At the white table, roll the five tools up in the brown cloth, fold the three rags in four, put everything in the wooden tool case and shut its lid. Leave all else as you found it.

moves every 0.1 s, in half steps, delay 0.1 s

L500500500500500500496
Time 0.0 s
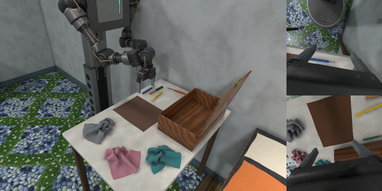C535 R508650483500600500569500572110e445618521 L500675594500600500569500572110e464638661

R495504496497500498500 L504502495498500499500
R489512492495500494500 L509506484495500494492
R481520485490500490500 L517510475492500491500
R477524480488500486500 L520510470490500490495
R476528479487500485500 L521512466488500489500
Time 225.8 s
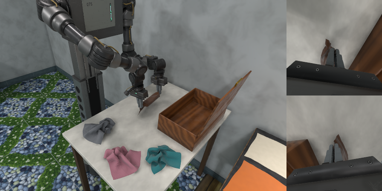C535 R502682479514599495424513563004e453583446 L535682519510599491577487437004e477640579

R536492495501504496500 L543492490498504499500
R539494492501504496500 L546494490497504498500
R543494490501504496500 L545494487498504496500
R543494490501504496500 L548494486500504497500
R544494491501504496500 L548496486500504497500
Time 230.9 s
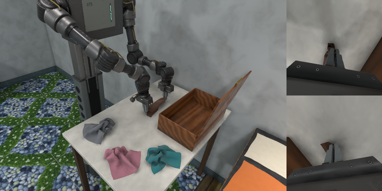C535 R510699489515599503428509569004e456595462 L546699526503600497572496431004e488639578

R491508508502500501500 L491508508503500502500
R491506508502500501500 L492508507503500502500
R492506507 L492506507503500502500
R494506505502500501500 L494506505
R495506504 L494506505
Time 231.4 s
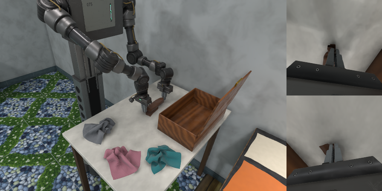C535 R509701490514599504428508569004e455596463 L545700528500600500572499431004e488639579

R498502503502500501500 L498502503502500501500
R499500502 L499500502
hold
hold
hold
R496500502 L496500505
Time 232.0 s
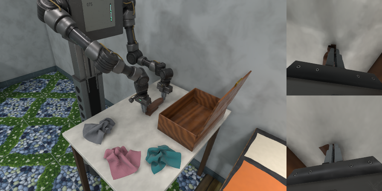C535 R508701491513599505428506569004e455596463 L544701528500600500572500431004e488639579

R494500505 L494500508
R492500507 L489500512
R492500507 L489500512
R490500507 L487502513
R490500507 L489502512
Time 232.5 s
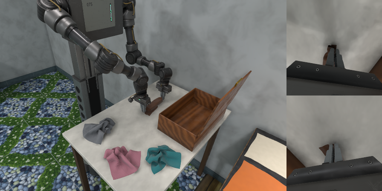C535 R507701492513599505428507569004e454597462 L542701530500600500572500431004e485639580

R492500507 L490502510
R494500505 L491500508
R496500505
hold
hold
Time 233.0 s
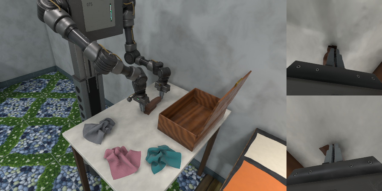C535 R505701493513599505428506569004e454597462 L540701532500600500572500431004e483640582

hold
R500500500500500500515 L500500500500500500516
hold
hold
hold
hold
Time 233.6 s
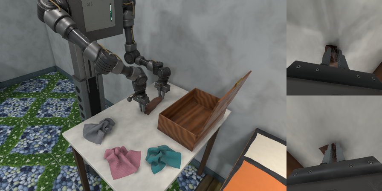C535 R505701493513599505428506569019e454597462 L540701532500600500572500431020e483640582

hold
L500500500
hold
hold
hold
hold
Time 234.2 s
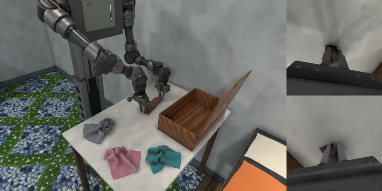C535 R505701493513599505428506569019e454597462 L540701532500600500572500431020e483640582

hold
hold
hold
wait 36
R500500500500500500510 L500500500500500500510
R500498500 L500498500
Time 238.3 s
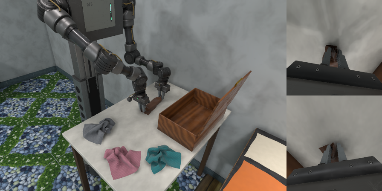C535 R505701493513599505428506569019e454597462 L540701532500600500572500431020e483640582

R500496500500500500520 L500496500500500500516
R500494500 L500494500
R497490498 L502490501
R494482495 L503482502
R488472489 L506472505
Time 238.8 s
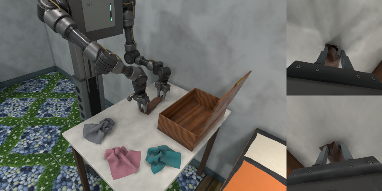C535 R505700493513599505428506569040e454597461 L541700532500600500572500431040e483640581

R485464481e496474459 L508464509
R480458477 L510456513
R478454476 L512454514
R477456480 L513456513
R483462482 L510464510
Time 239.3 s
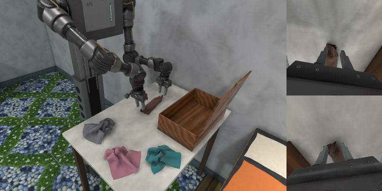C535 R501691489514599504428507569040e452591451 L543691535500600500572500431040e480640578

R487476487 L507474508
R495488494
L502496501
hold
hold
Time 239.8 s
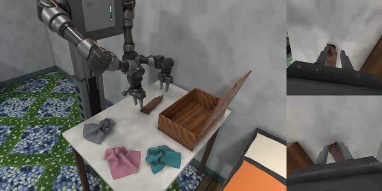C535 R499686486513599505428507570040e450588446 L544686536500600500572500431040e480639575

R497498500500508500500 L496498489500502500500
R493496500500518503497 L491498476498504499497
R491496498500526503500 L488496466498508499500
R490496500500528503500 L487496465500508500500
R490494500502530501500 L486494462500508500500
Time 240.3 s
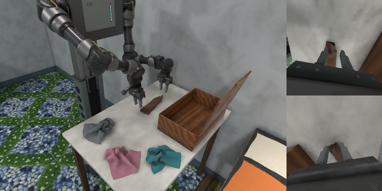C535 R497685486513599503438506578037e449589446 L543685532500600500569500428037e480639574

R490494500502532501500 L486494459498508499500
R491494498502534504500 L486494456498508499500
R488494499502536504500e499502502 L482494454498510499500
R488494499502536504497 L484492452498510499497
R487494500500538503500 L484492452498510499500
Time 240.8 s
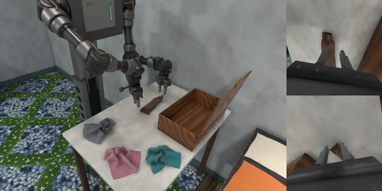C535 R495684486511599501462503593037e448591445 L539684521501600499564499423037e482638571

R486494502502540504500 L483494449498510499500
R487492500502540504500 L482494448500510500500
R487492497502540504500 L480492447500512500500
R487494500502542504500 L481492445498512499500
R486494499502542504500e500502500 L483492447498510499500
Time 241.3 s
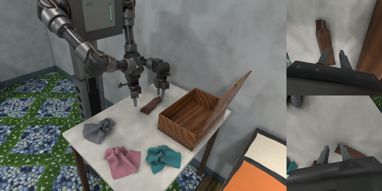C535 R492682486508600500492501600034e447593445 L535683510502600499558498418034e484637566

R487492500502540504497e507488498 L482494448498510499497
R488492499500540503500e507488498 L482492448498510499500
R488494499500540503496e501496498 L482494451498512499500
R487494500502538504500e501494496 L484492452498510499500
R487494500502536504500e505488496 L484492452498510499500
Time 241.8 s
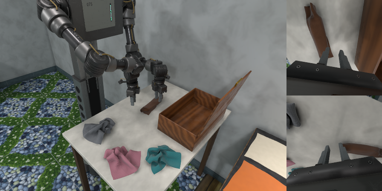C535 R489681486505600498527500596029e447592445 L531681497503600498550497413031e487635560

R487494500502534504500e504492498 L484494452498510499500
R490494500500534503500e498498496 L486494456498510499497
R490494500500532503500e495502496 L485494461500508500500
R490494500500530503497e500496497 L485494463500508500496
R490496500503526502500e501496496 L488496466500506500500
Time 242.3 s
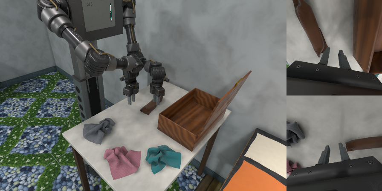C535 R486679486502600499556500583029e447591444 L526679485503600497542496409027e490631553

R493496500502524501500e495502496 L490496470498506499500
R496496502502520501500e484528505 L491496473498506499500
R496496499500518503500e473548512 L493494477
L495498486500502500500
hold
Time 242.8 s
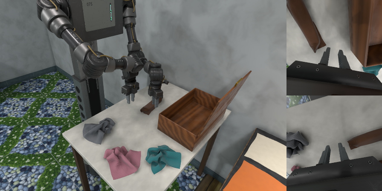C535 R485678486500600500569500572026e444595445 L524678479504600496538495408027e491629550

R500500500
hold
hold
hold
hold
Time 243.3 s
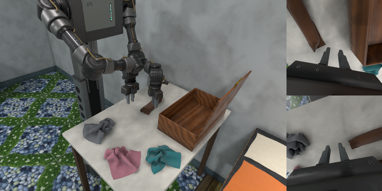C535 R484678486499600500570501571026e444597445 L524678478504600496538495407027e491629549

B500500494
B500500483
B500500470
L497498498 B500500458
R497500498501502498500 B500500448
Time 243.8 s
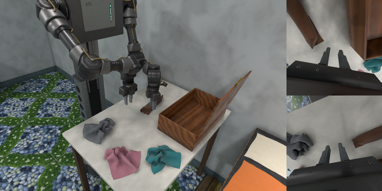C535 R480678482499600500574501567026e439597444 L519678472503600496532495405027e491629546

R497500498 B500500439
L498500499 B500500432
B500500426
B500500423
B500500421
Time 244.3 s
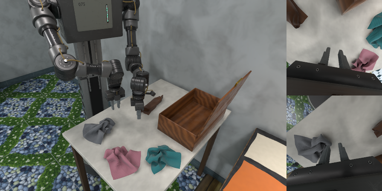C535 R457678467500600500590500543026e405597441 L492678446502600495505495400027e485629524

R498500499 L497500500 B500500421
B500500422
B500500428
B500500434
B500500442
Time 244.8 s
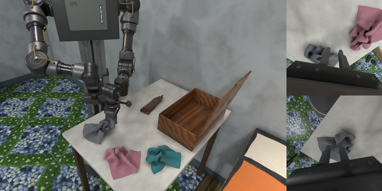C535 R431678458500600500599500517026e374597448 L459678429501600495478495403027e473629506

B500500452
R503500502 L504498501 B500500461
B500500473
B500500485
L504500501
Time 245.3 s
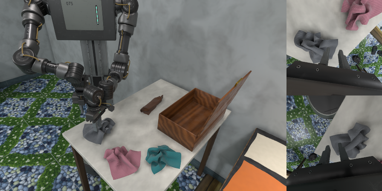C535 R419678457500600500600500505026e362597454 L443678424501600495466495406027e467629499

hold
hold
hold
R500500500 L497500500
hold
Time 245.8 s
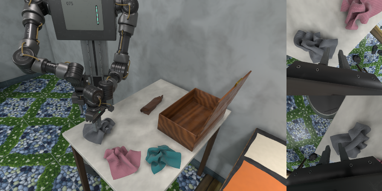C535 R419678457500600500600500505026e361597454 L444678424500600495466495406027e467629499

hold
hold
R501512498e502496497 L500512500502498501500
R500526497500498500500e505494496 L500526500503494500500
R499538494500496500500e504500501 L500538500504492501500
R499542494500496500500 L500542500504490501500
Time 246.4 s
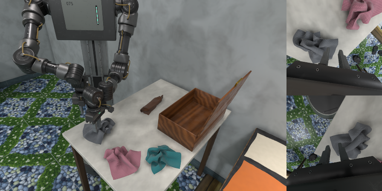C535 R419682456500600500600500505026e362596454 L443682424501600496468496405027e468629498

R499546494500496500500 L500546500504490501500
R498546496 L500546500504490501500
R498542496500498500500 L500542500503494500500
R500538497500498500500 L500540500503494500500
R501536498 L498536499
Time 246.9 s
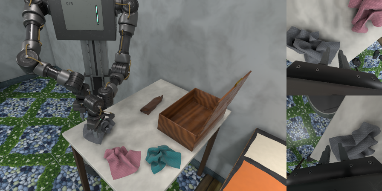C535 R419692455500600500600500508026e363601457 L443692424500600500475500403027e470627495

R500534500 L500532500
R500530500 L500530500
R500528500 L500528500
R500524500 L500522500
R500520500 L500518500
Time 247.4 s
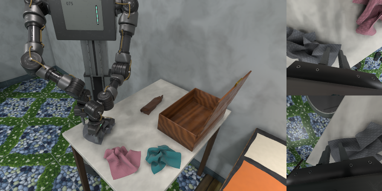C535 R419700455500600500600500509026e365604459 L443700424500600500476500403027e470626493

hold
R500504500
R500500500500500500497
hold
hold
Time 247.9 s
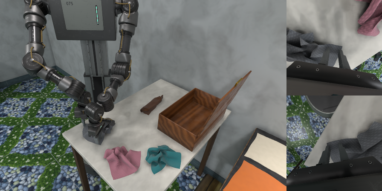C535 R419702455500600500600500509023e365605460 L443702424500600500476500403027e471626492

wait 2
R499502502 L500502500
L500504500
R499504502500500500503 L500506500
R500504500 L499506502
R500506500500500500494 L500506500500500500494
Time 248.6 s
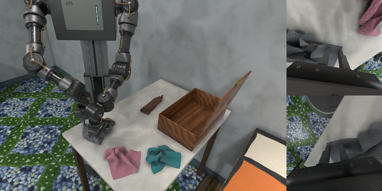C535 R419703455500600500600500509026e365605461 L443703424500600500476500403027e471625492

L502506501
hold
hold
R500504500500500500496 L500506500500500500495
hold
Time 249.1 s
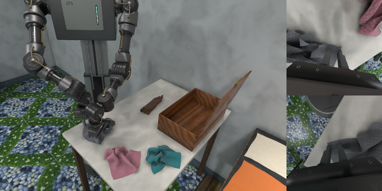C535 R419703455500600500600500509018e365605461 L443703424500600500476500403017e471625492

hold
L500504503
R498504499500500500495 L500504503500502500495
hold
L500506500
hold
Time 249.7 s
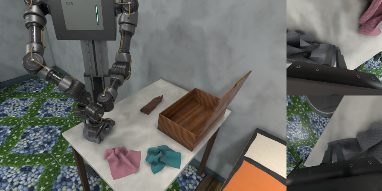C535 R419703455500600500600500508013e365605461 L443703424500600500475500403013e471626492

R500504500500500500493 L500506500502500501493
R500506500500500500493 L500506500500500500493
R500504500500500500495 L502504501500500500495
L502504501500500500495
L502506501
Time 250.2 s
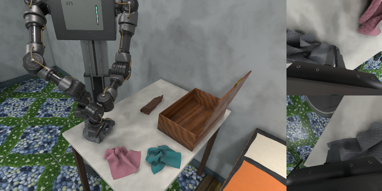C535 R419703455500600500600500508000e365605461 L443703424500600499475500403008e471626492

hold
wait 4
R498494499
R498484499500500500522
R504482498
R508486499502502501540 L502504501
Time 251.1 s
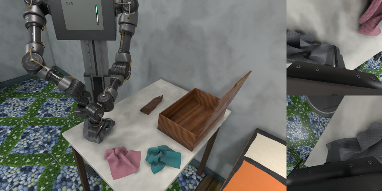C535 R419702455500600500600500508000e364605460 L443703424500600500475500403008e471626492

R513492500502502501531
R511496498
R507500500
R503506500
R500512500
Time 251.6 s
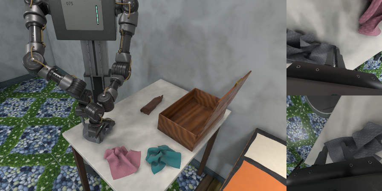C535 R421700455500600500600500508044e366604460 L443703424500600500475500403008e471626492

R500516500
R500514500
R500512500
hold
R500504500
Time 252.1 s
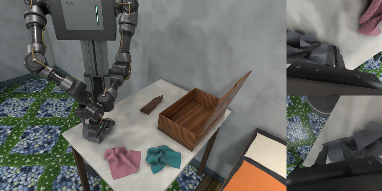C535 R421703455500600500600500508044e367605461 L443703424500600500475500403008e471626492

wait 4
R500504500
hold
R500504500500502500495
hold
hold
R500506500
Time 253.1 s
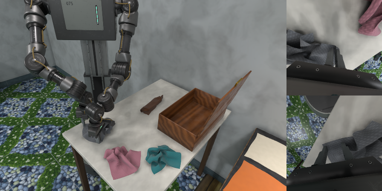C535 R421703455500600500600500507039e367605461 L443703424500600500475500403008e471626492

R500506500500500500495
R498504499
R498504499500500500495
hold
R500504500500500500496
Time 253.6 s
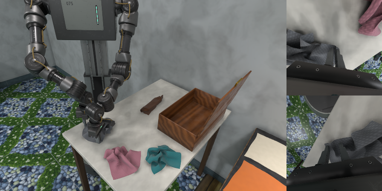C535 R421703455500600500600500507030e367605461 L443703424500600500475500403008e471626492

hold
R500506500500500500495
hold
R498504499500500500495
hold
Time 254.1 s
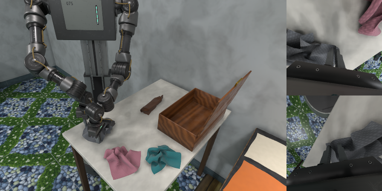C535 R421703455500600500600500507017e367605461 L443703424500600499475499403008e471626492

R498504499500500500496
hold
R500504500500500500493
R500506500500500500493
hold
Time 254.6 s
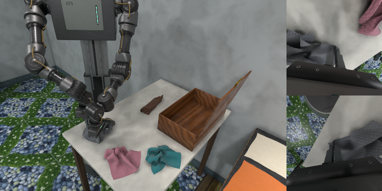C535 R421703455500600500600500507004e367605461 L443703424500600500475500403008e471626492

R500504500
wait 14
R500506500
hold
R500504500
hold
hold
hold
hold
hold
hold
hold
hold
hold
hold
hold
hold
hold
R500506500
hold
R500504500
hold
hold
hold
hold
hold
hold
hold
hold
hold
hold
hold
hold
R500506500
hold
R500504500
hold
hold
R500496500502498501500 L502498501
R502488501502496501500 L503490502501498498500
R502480501500494500495 L503480502
R502476501499494502500 L503476502500496500500
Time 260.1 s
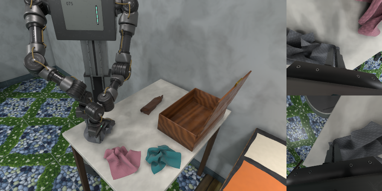C535 R421701455500600501600500509003e367605461 L444701424500600500476500403008e471626493

R500474503499492502500 L502472504
R500472503500490500500 L504472505502498501500
R497472500500486500500 L505472506500498500500
R494472498499484502500 L507472508498496499500
R491470496496478502500 L507470508496496499500
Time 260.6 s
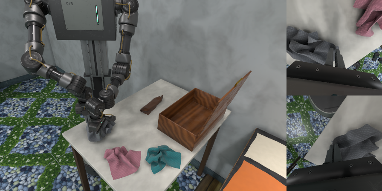C535 R421695455499600500599501517002e366602459 L444695426500600500478500402008e471628496

R488466496494472501500 L508466509494496501500
R485464493493466502500 L512466511493494500500
R482466494493464502500 L512464511493494500500
R482466491490464503500e484470478 L512466511491494498500
R479468491492464501500e481468478 L512468511491496498500
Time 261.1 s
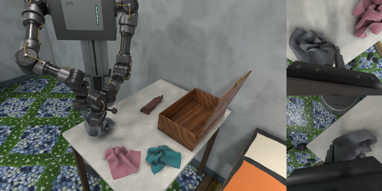C535 R417686454499600493590504544002e361596454 L447686428500600493483494402008e471632504

R482468491492466501500e485462476 L510470510491496498500
R483472492493468502500e491458476 L510472510493496500500
R485476493493472502500e493464480 L508476509494496501500
R488482496496478502500e493476487 L507482508494498501500
R494490498497488500500 L502490504
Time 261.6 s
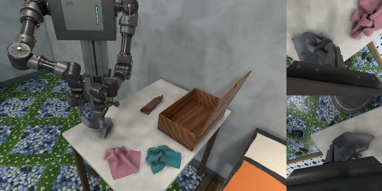C535 R413680452500599487576508564002e359588449 L449680430501599488486488402008e472634509

R498496499
hold
hold
hold
hold
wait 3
